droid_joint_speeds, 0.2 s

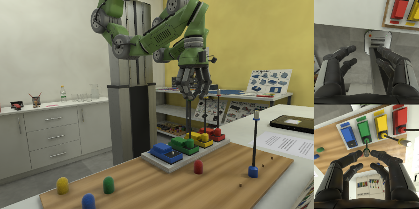R joints -6 -37 71 76 125 141 62, 399 -163 985, 0 0 -100, 35 94 0, 18, tips 19 -17 146, 18 17 146, -18 16 146, -18 -17 146. L joints -8 -63 49 125 55 -142 151, 221 180 993, 0 0 -100, -4 -100 0, 49, tips 18 33 147, 18 -32 147, -18 -32 147, -18 32 147. Torso joints 836. Base. Camera 727 -676 1057, -68 71 -17, 72 69 -3

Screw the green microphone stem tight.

[-0.11, -0.14, 0.29, -0.28, 0.18, -0.23, -1.88, 0.86, 0.000, 0.000, 0.000, 0.000, 0.000, 0.000, 0.000, 0.000, 0.000, 0.000, 0.000, 0.000, 0.00, 0.00, 0.00, 0.00, 0.00, 0.00, 0.00, 0.61, 0.000, 0.000, 0.000, 0.000, 0.000, 0.000, 0.000, 0.000, 0.000, 0.000, 0.000, 0.000, 0.000, 0.000, 0.000, 0.00]
